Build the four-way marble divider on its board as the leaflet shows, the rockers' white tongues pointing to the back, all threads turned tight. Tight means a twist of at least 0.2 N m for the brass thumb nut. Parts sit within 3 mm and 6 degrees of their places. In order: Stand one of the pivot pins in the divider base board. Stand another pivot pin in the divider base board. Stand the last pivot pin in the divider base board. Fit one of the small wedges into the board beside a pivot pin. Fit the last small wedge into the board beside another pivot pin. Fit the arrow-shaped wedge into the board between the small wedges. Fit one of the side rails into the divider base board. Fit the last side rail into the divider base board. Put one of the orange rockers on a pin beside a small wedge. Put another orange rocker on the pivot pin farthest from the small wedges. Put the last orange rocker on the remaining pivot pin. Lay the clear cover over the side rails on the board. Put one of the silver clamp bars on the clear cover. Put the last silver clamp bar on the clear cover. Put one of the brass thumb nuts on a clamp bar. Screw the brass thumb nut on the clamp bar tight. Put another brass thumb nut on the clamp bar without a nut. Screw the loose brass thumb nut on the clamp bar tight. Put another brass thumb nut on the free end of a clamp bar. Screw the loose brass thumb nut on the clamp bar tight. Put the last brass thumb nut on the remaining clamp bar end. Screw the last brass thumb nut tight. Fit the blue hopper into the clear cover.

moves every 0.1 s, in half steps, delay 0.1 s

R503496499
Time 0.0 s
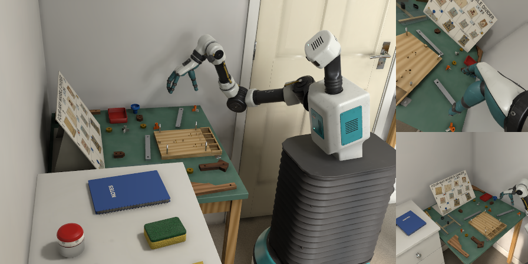C529 R496699713500600500405500470096t515488623i521606624m504606625r487607622l472604602e562716732

R503492499
R504486499e503490499
R504476499e505482497
R504466499499500502500e508470496
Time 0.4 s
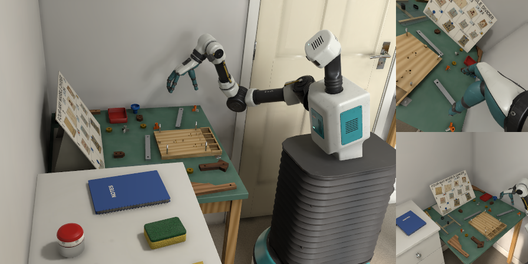C529 R496698713500600500405500470096t515488623i521606624m504606625r487607622l472604602e561716732

R504460499e507464492
R503454499e506458487
R503448497e506452483
R503440497e504444480
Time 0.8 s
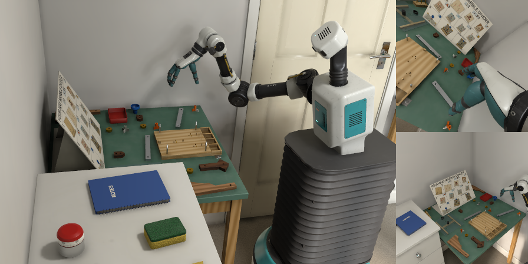C529 R497690713500600499405499470096t515488623i521606624m504606625r487607622l472604602e562709730

R503440499e506444483
R503444499e507446485
R503452499e509452490
R503452499e509452490
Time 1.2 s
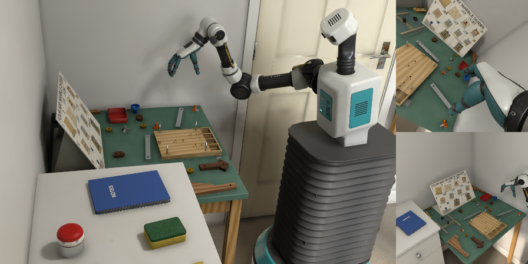C529 R497678713499600499405499470096t515488623i521606624m504606625r487607622l472604602e563697727

R503452499e509452492
R503454499e511454493
R503452499e511452493
R503452499e509452492
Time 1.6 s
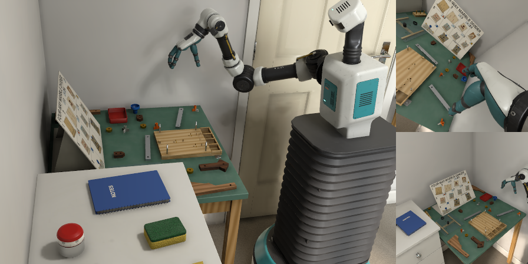C529 R497670713500600499405499470096t515488623i521606624m504606625r487607622l472604602e565687724

R501452496e507452492
R501456496e508454494
R503452499e508450494
R503452499e508450496
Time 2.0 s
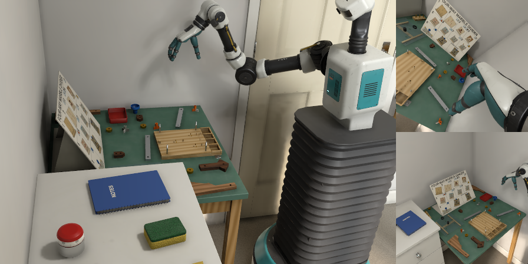C529 R497661713500600499405499470096t515488623i521606624m504606625r487607622l472604602e566677722

R503454499e508452496
R503452499e508452496
R503452499e507452498
R503454497e507452498
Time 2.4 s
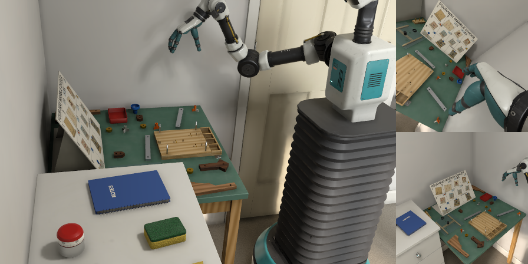C529 R497652713500600499405500470096t515488623i521606624m504606625r487607622l472604602e567668721

R503454497e508452496
R503452499e505452497
R503456499e505454497
R503456499e504456499
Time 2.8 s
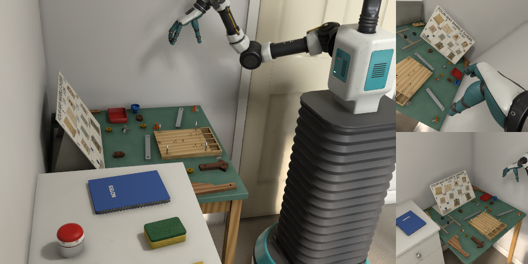C529 R496643713500600499405499470096t515488623i521606624m504606625r487607622l472604602e568658720

R503458499e504458499
R503458499e504458499
R503460497e504458499
R501458496e504458499
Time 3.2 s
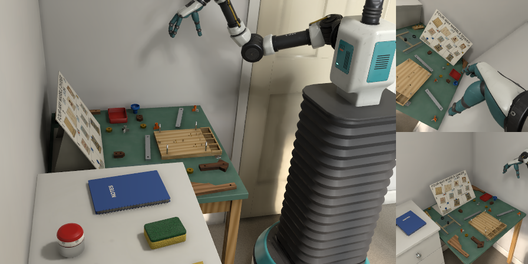C529 R496636713500600500405500470096t515488623i521606624m504606625r487607622l472604602e569649719

R501458496e504456499
R503458499e504456501
R503458499e504458501
R503460499e504460501
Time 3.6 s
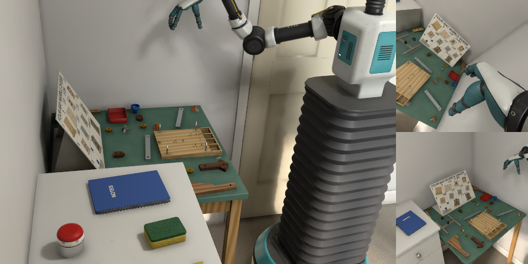C529 R496628713500600500405499470096t515488623i521606624m504606625r487607622l472604602e569641718

R503462497e504460501
R503462499e505460504
R504466499e506464506
R504474499e506472506
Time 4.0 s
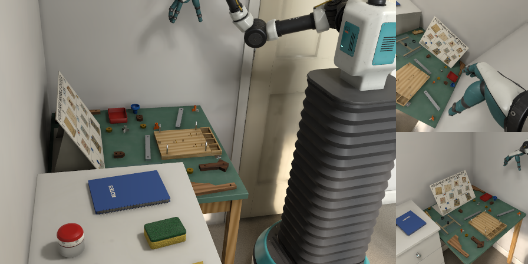C529 R496621713500600500405500470096t515488623i521606624m504606625r487607622l472604602e570633718

R503482499e504482506
hold
hold
hold
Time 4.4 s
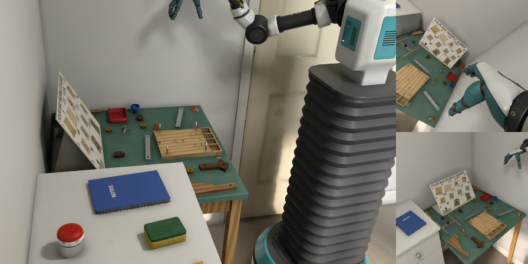C529 R496619713500600500405500470096t515488623i521606624m504606625r487607622l472604602e571629719

hold
hold
R505494497
Rm500498500
Ri498500500m500481499r500489501l500498501
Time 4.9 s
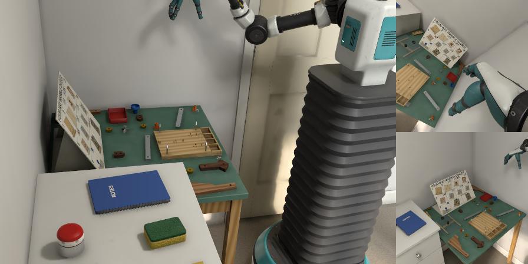C529 R496619713500600499405499470096t515488623i521606624m504606625r487607622l472604602e571630719

Ri496500500m500456485r500458494l502476507
Ri495500500m502445462r502437467l506446496
Rm502459456r503450448l507439468
Ri498500500m502483469l505462455
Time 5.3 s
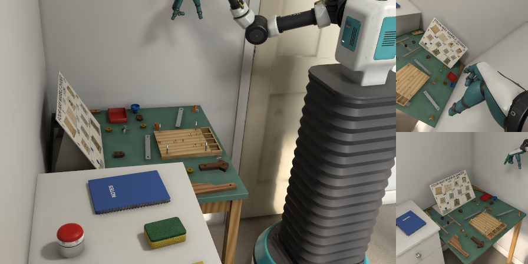C529 R496619713500600499405499470076t515488623i517605624m505552599r488550602l476562605e571630719

Rl501489465
Rm500499494l500500486
Rm500500496r500501495l501500495
Rl501501497 B500499502
